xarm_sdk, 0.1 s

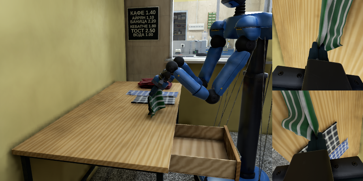R 553 -28 993, 53 -25 -81, 73 -34 59, 3. L 632 145 982, 53 -25 -81, -73 35 -59, 4. Base. Camera 754 1540 1359, -1 -97 -25, -100 2 -2
right.set_servo_cartesian([552.8, -27.8, 993.2, 144.0, 0.1, 65.2])
right.set_gripper_position(31)
left.set_servo_cartesian([631.6, 144.9, 981.7, -144.0, -0.1, -115.3])
left.set_gripper_position(40)
base.move(0.0, 0.0, 0.0)

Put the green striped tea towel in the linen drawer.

right.set_servo_cartesian([553.8, -28.8, 992.6, 144.0, 0.1, 65.2])
right.set_gripper_position(23)
left.set_servo_cartesian([632.7, 144.0, 981.2, -144.0, 0.0, -115.3])
left.set_gripper_position(0)
base.move(-34.1, 7.8, 0.9)
